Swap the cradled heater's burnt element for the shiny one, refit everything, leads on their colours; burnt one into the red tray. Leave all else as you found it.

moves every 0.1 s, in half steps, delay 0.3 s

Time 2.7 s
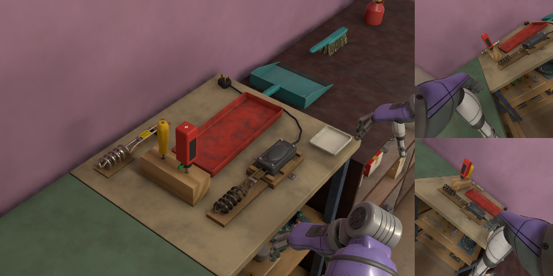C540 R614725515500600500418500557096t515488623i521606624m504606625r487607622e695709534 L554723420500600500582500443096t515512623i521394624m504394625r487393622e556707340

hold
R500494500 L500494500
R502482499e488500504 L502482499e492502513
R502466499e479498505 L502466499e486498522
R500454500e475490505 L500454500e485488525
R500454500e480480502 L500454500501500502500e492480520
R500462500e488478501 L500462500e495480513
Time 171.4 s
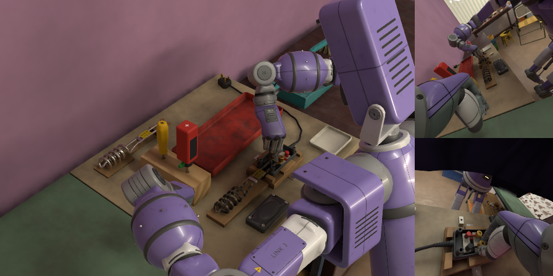C540 R552756542501600500522500402002t514537624i516561625m506545563r490543556e614708570 L490737457500600500451500413000t521456580i517454624m506456575r490460566e512693375

R501500502500592500500i500502500
R501500502500594500500e578488504
R501500502500592500500t500499500r500500501
R501498502500592500500t500496500i499500500m500500502r500499505
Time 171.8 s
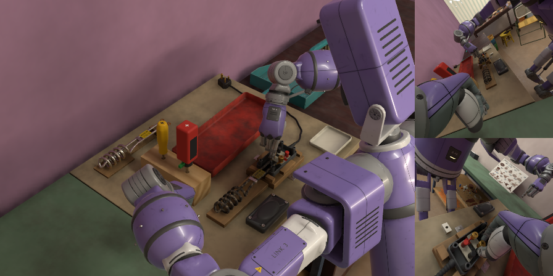C540 R552756542501600500464501407005t514534624i516564625m506544564r490542556e628708573 L490736457500600500451500413000t521456580i517454624m506456575r490460566e513693375

R500500500499592503500i499499500
R502500499501588502500t501495500i500499500m500500502r500499504
R502500499500582500500i500499500m500500502e513512498
R501500502498554501500i500499500m500500502
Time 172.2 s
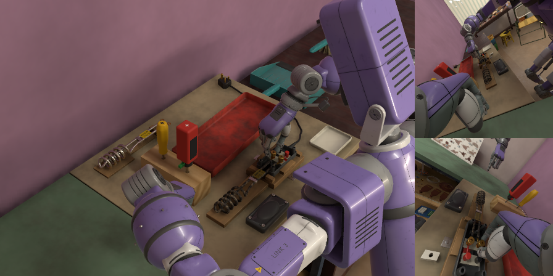C540 R552756543501600500413501451006t514533624i515565625m506544565r490541559e642705574 L490736457500600500451500413000t521456580i517454624m506456575r490460566e512693375

Rt500500501i500499500m500500502
R498502501500504500500t500501500m500500502
Rm500500502
hold
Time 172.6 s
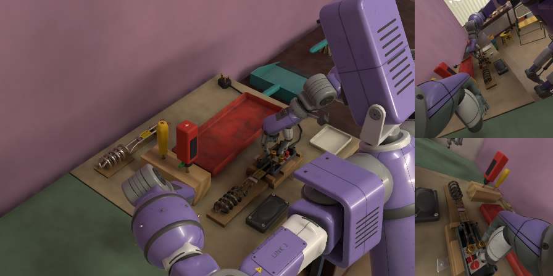C540 R552756543500600500400500497010t515529624i515564625m507544567r490541561e646706574 L490736457500600500451500413000t521456580i517454624m506456575r490460566e512693375

Rt500502500i500499500m500500506r500500505
R502500499500498500500t500504500i500497500
R502500499500496500500
R500500500500492500500t500504500i500501500r500500501
R500500500500488500500t500503500
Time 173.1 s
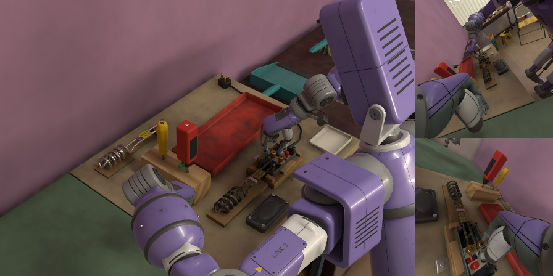C540 R552756543500600500400500497008t515530624i516563625m507544570r490540562e646706574 L490736457500600500451500413000t521456580i517454624m506456575r490460566e512693375

R500500500500476500500t500501500
R500500500500464500500t500504499i501494499m500500499r500500499
R498500501500444500500t501509497i502488497m500500497r500500497
R498500501500422500500t501514495i502484495
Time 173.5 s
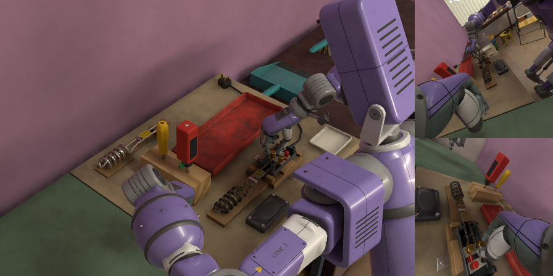C540 R552756542500600500400500492004t515534624i516563625m507544575r490541566e646706574 L490736457500600500451500413000t521456580i517454624m506456575r490460566e512693375

R499500498500408500500m500500497r500500497
R499500498500400500500i502485495m500500497r500500497
R499500498498394501500m500500497
R501500497498392501500m500500497r500500497e412508495
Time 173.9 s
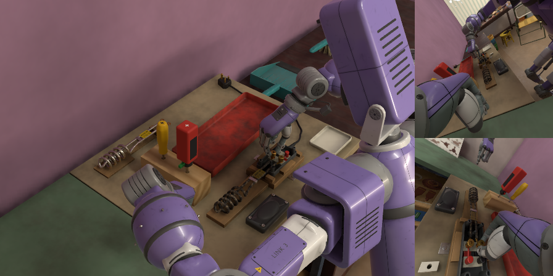C540 R552756543501600500412501452001t516536624i516561625m507544572r490541564e644706574 L490736457500600500451500413000t521456580i517454624m506456575r490460566e512693375

R501500497498390501500m500500497r500501497
R502500499501390502500
R502500499501414502500m500500497r500501497e424492485
R503500501502458499500
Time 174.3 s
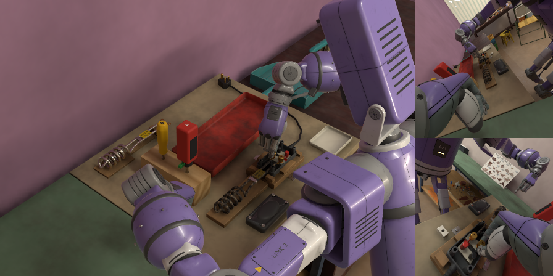C540 R552756542500600500470500405001t515536624i515561625m507544569r490541561e628709573 L490736457500600500451500413000t521456580i517454624m506456575r490460566e512693375

R503500501502490499500m500500497r500501498
hold
hold
R503500501502516499500t501507498i501493498
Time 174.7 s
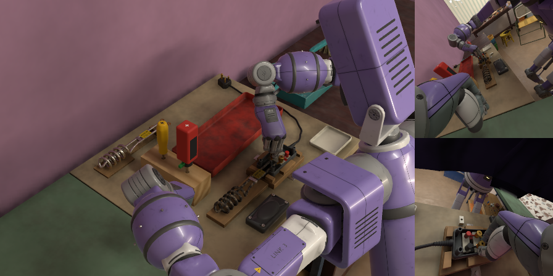C540 R552756542500600499528499404001t515536624i516560625m507544566r490542557e613708570 L490737457500600500451500413000t521456580i517454624m506456575r490460566e512693375

R503500501502536499500t501500500i500499500m500500501
R504500502500560500500t500499500i500501500
R502500503500580500500t501498500i500502500
R501500502500590500500t501498500i500502500e584496513
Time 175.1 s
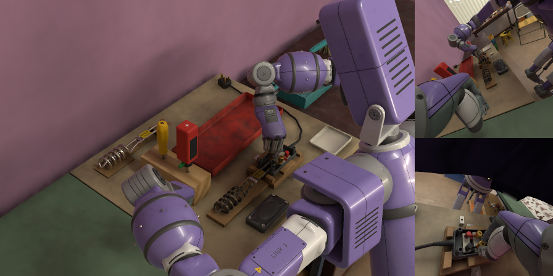C540 R552756542500600500525500403002t514535624i516560625m507544564r490543556e614708570 L490736457500600500451500413000t521456580i517454624m506456575r490460566e512693375

R499500503500594500500
R499500503500594500500
R500500500500592500500
R502498499501592502500i500500499e562480498
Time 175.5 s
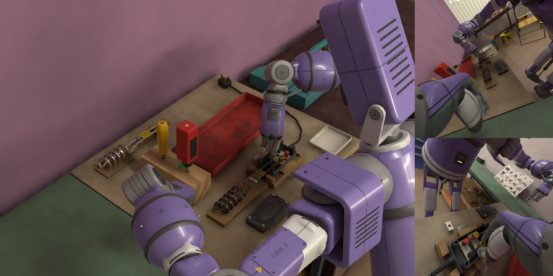C540 R552756542501600500473500404006t514533624i515563625m507544565r490543556e628709573 L490736457500600500451500413000t521456580i517454624m506456575r490460566e513693375

R503500501501592502500
R503500501498588501500t500498500
R502500499498584501500
R498498501501554502500i500500501
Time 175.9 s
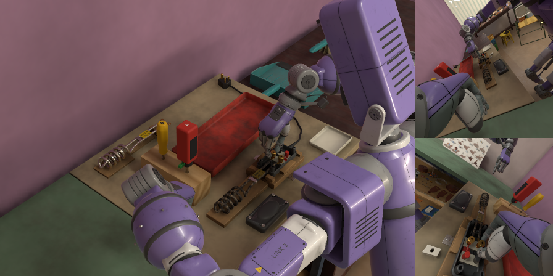C540 R552756543501600501418502443005t514533624i515564625m507544565r490543556e642706574 L490736457500600500451500413000t521456580i517454624m506456575r490460566e512693375

R498500501501524502500
hold
Ri499500500
Rt501500501i500498500m499499509r500498510
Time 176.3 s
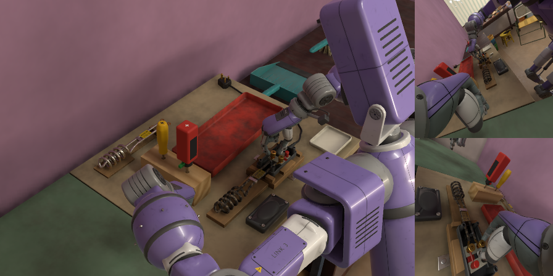C540 R552756543500600500400500495007t514532624i516564625m507544565r490543556e646705574 L490736457500600500451500413000t521456580i517454624m506456575r490460566e512693375

R500502500500498500500t501503501i500496500
R500502500500496500500
R500502500499492498500t501505500i499500500m500501503
R500502500499486498500t500505500i500501500e501490502
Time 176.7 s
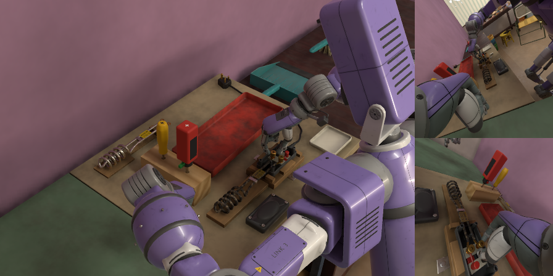C540 R552756542500600500400500498007t514531624i515563625m507544566r490542558e646705574 L490736457500600500451500413000t521456580i517454624m506456575r490460566e512693375

R499502498500476500500t500503499i500496499
R499502498500464500500t501508497i502489497m500500498r500500498
R500502500500442500500t501513495i503483495m500500497r500500497
R500500500500424500500t501515494i503483494m500500497
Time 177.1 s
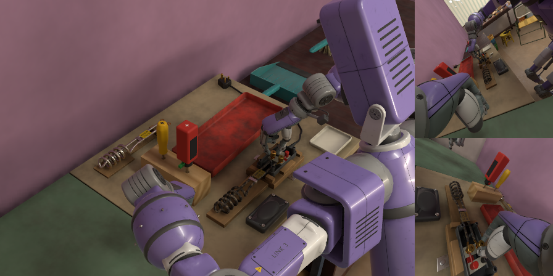C540 R552756542500600500400500492003t515534625i515562625m506544574r490541566e646705574 L490736457500600500451500413000t521456580i517454624m506456575r490460566e512693375

R500500500500412500500t501514495m500500497r500500497
R500500500498402501500m500500497r500500497
R501500497498392501500m500500497
R501500497498390501500m500500497r500500497e412512495
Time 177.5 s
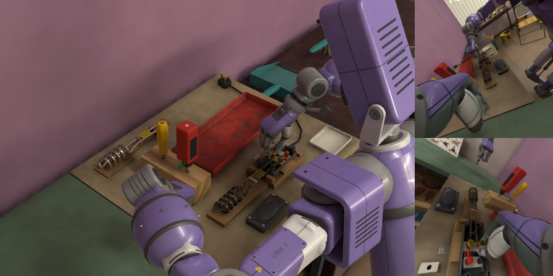C540 R552756542501600500412501453001t515536624i516560626m506544572r490541563e644704574 L490736457500600500451500413000t521456580i517454624m506456575r490460566e512693375

R502500499501392502500
R502500499501392502500m500500497r500501497e402496485
R502500499500412500500
R502500499502454499500
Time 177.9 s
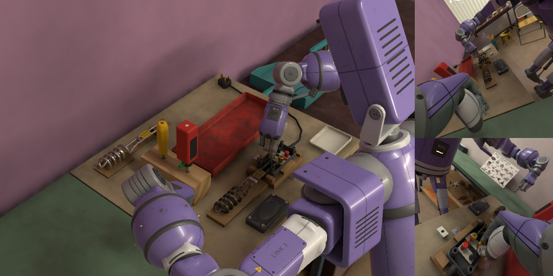C540 R552756542500600499469499405001t515536624i516560625m506544568r490541560e629708573 L490736457500600500451500413000t521456580i517454624m506456575r490460566e512693375

Rm500500497r500501498
R503500501
hold
R501500502500508500500t501508498i501491498
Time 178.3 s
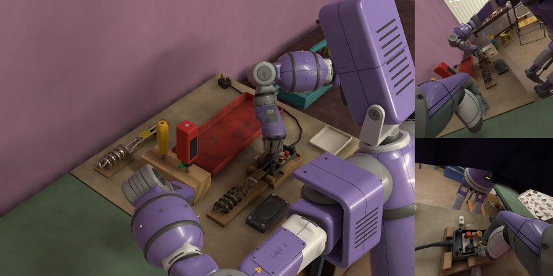C540 R552756542500600499528499404001t515535624i516560625m507544566r490542557e613708570 L490737457500600500451500413000t521456580i517454624m506456575r490460566e512693375

R501500502500522500500t500501500i500499500m500500501r500500501
R503500501500544500500t500499500i500501500m500500502
R501500502500568500500t501498500i500501500e561496514
R501500502500584500500t501498500i500502500m500500501
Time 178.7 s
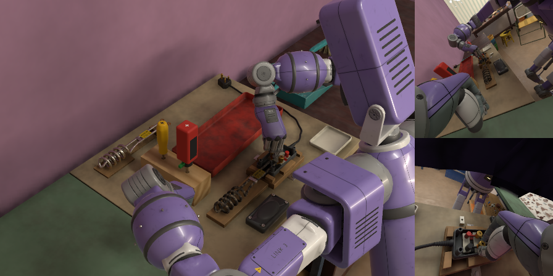C540 R552756542500600500527500404002t514535624i516560625m507544563r490542556e614708570 L490736457500600500451500413000t521456580i517454624m506456575r490460566e512693375

R501500502500592500500t501497500i500502500
R501500502500590500500i500502499
R500500500500590500500e573482503
R500500500500592500500
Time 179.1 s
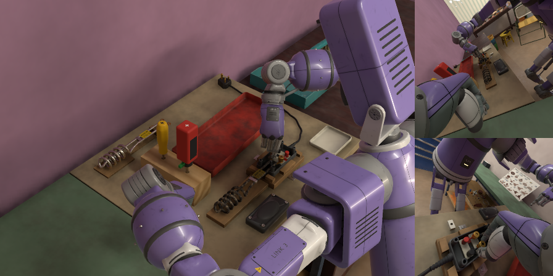C540 R552756542500600500481500402005t514533624i515563626m507544565r490542557e625707573 L490736457500600500451500413000t521456580i517454624m506456575r490460566e513693375

R500500500500590500500t501499500i500499500
R503500501500588500500i500499500
R503502501500586500500t501498500e525506497
R500500500499576503500t501498500m500500502r500499502
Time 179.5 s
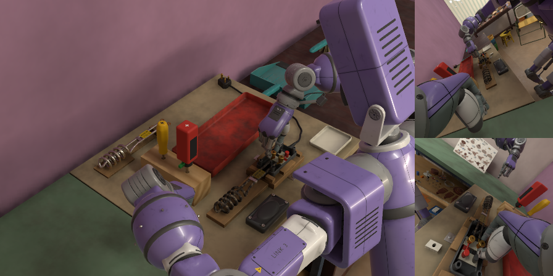C540 R552756542501600500424501435007t514532624i516565625m507544565r490542557e640704574 L490737457500600500451500413000t521456580i517454624m506456575r490460566e512693375

R498498501499544503500t500499500
Ri499501500
Rm500500501r500500501
Rm500500502r500499503
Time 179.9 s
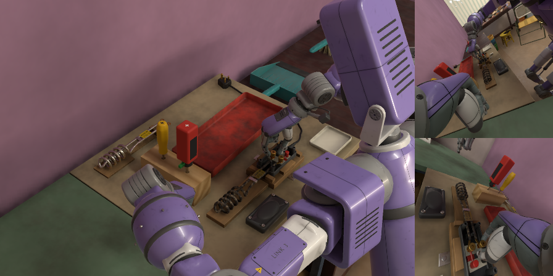C540 R553756542501600500400501491008t515531624i516563625m507544565r490542557e646705574 L490736457500600500451500413000t521456580i517454624m506456575r490460566e512693375

Rt500503500i500498500m499500508r500499507
R500502500500498500500i500497500
R500502500500496500500t500504500
R500500500500490500500i500496500
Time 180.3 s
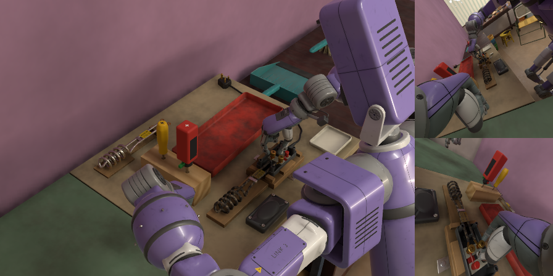C540 R552756542500600500400500497009t515530624i515564625m507544567r490541559e646705574 L490736457500600500451500413000t521456580i517454624m506456575r490460566e512693375

R500500500500484500500t500503500i500501500
R500500500500474500500t500503500
R500500500500458500500t500502499i500496499
R500500500500436500500t501507498i502490498m500499497r500500498
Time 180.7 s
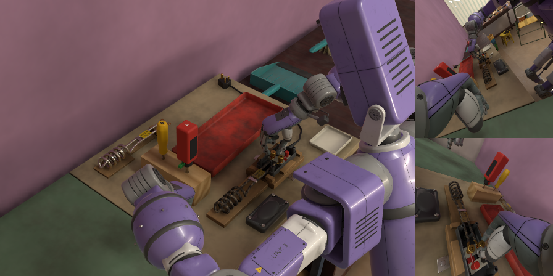C540 R552756542500600500400500493005t515533624i515562625m506544574r490540566e646705574 L490736457500600500451500413000t521456580i517454624m506456575r490460566e512693375

R498500501500418500500t501512495i502484495m500500497r500500497
R498500501500406500500t501513496m500500497
R499500498500396500500t500513496i502485495m500500497r500500497
R499500498498392501500m500500497r500500497
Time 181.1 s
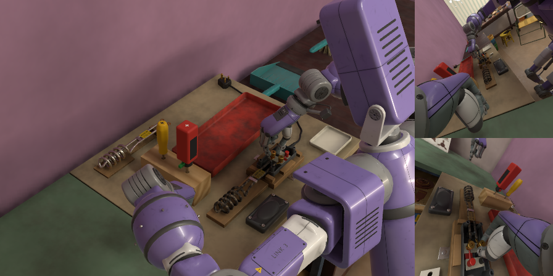C540 R552756542500600500407500463003t515535624i515562625m506544574r490540565e645704574 L490736457500600500451500413000t521456580i517454624m506456575r490460566e512693375

R501500497498388501500m500500497e408508493
R502500499501390502500m500500497r500500497
R502500499501394502500
R502500499500428500500m500500497r500501497
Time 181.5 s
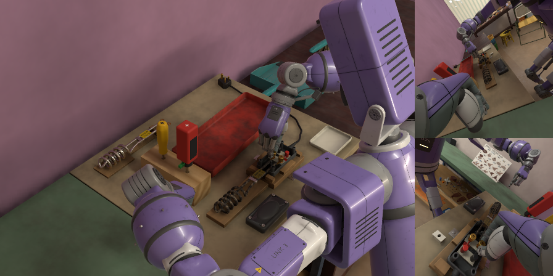C540 R552756542501600500457500410001t515536624i516560625m506544570r490541561e632708574 L490736457500600500451500413000t521456580i517454624m506456575r490460566e512693375

hold
Rt502514495m500500497r500501498
hold
Rt502512496i502488496m500500498r500501499
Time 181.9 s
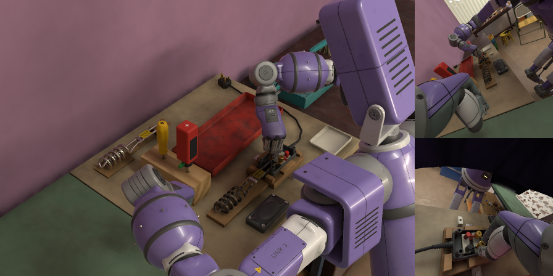C540 R552756542500600499526499404002t515535624i516560625m506544567r490541558e614709570 L490737457500600500451500413000t521456580i517454624m506456575r490460566e512693375

R500500500500512500500t501505499i501495499m500501500e512494504
R501500502500528500500t500499500i500501500m500500501r500500501
R501500502502554499500t500499500r500499501
R501500502502578499500t500498500i499501500
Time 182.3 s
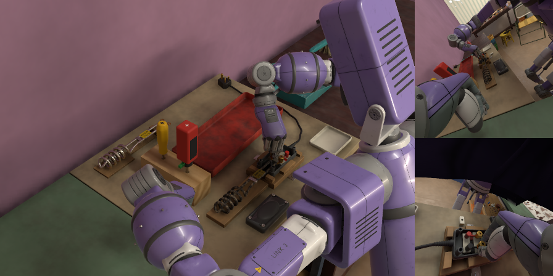C540 R552756542500600499528499404002t514535624i516560625m506544564r490542556e613709570 L490736457500600500451500413000t521456580i517454624m506456575r490460566e512693375

R501500502500588500500t500498500i499502500e582496514
R501500502500590500500t501497500i500502500
R501500502500590500500i500502499
R500500500500592500500e572484502
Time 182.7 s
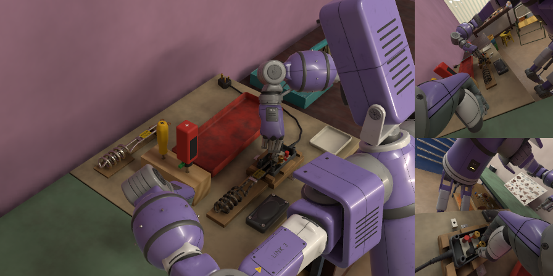C540 R552756542501600500491500400005t514533624i515562626m506544565r490542557e622709572 L490736457500600500451500413000t521456580i517454624m506456575r490460566e512693375

R500500500498592501500t500499500i499500500m500500502r500500501
R503500501500590500500
R503500501500588500500i500499500
R502502499500588500500t501497501
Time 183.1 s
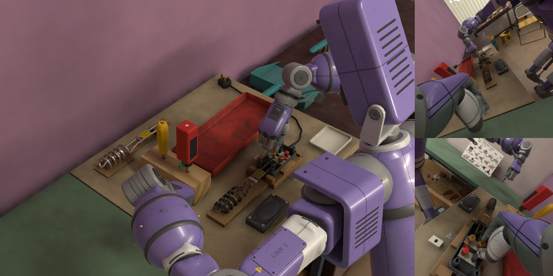C540 R552756542501600500431501428007t513532624i515564625m506544565r490541557e638706574 L490736457500600500451500413000t521456580i517454624m506456575r490460566e512693375

R500502500501560502500
R498500501501526502500t500499500
hold
hold
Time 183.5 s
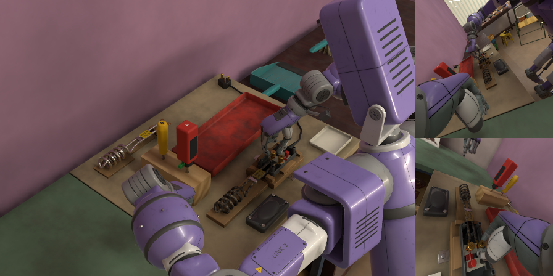C540 R552756542501600500401501486008t514530624i515564625m506544567r490541558e645704574 L490736457500600500451500413000t521456580i517454624m506456575r490460566e512693375

Rt501501500i500501500m500499506r500499505
R500500500500496500500t500504500i500497500m500499507r500499508
R500500500500490500500
R501500502500486500500t500504500
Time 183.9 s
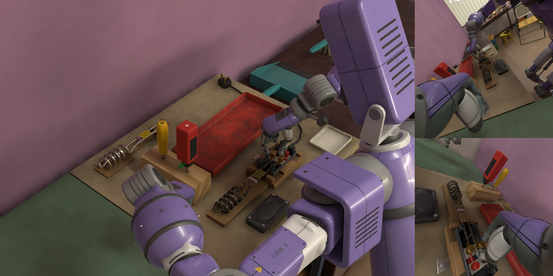C540 R552756542500600500400500497009t514530624i515563625m506544567r490541558e645704574 L490736457500600500451500413000t521456580i517454624m506456575r490460566e512693375

R500500500500476500500t500504500i500496500
R500500500500462500500i500501500e498486501
R500500500500442500500t500501500i500498500
R500500500500424500500t501507498i501492498m500500499r500500499
